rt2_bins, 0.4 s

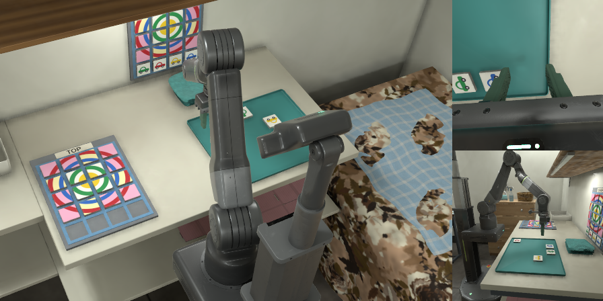R 532 -186 80, -1 0 -100, -2 100 0, 53. Base. Camera -678 526 1473, 57 -37 -74, -47 -88 7

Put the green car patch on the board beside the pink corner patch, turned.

0 152 54 125 129 127 129 133 128 128 128
